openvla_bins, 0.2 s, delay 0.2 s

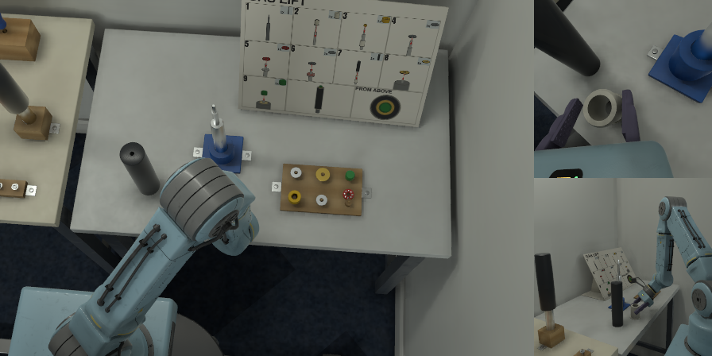R -157 27 1437, -48 -38 79, 79 -58 19, 61. Camera 1415, 0 -33 -95

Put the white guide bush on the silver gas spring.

128 129 129 126 128 128 74
